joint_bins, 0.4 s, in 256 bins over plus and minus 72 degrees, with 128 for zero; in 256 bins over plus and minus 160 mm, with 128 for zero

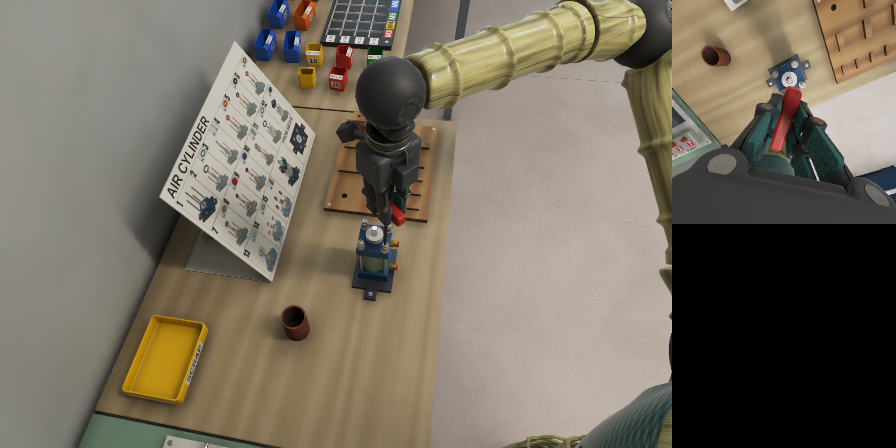R joints 132 45 78 107 -57 -98 -95, 618 -162 260, 1 1 -100, -39 -92 -1, 17. Torso joints 454. Base. Camera 403 276 921, 33 -46 -83, -86 -51 -7

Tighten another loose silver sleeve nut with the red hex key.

139 126 114 128 133 135 205 0 128 128 128 128
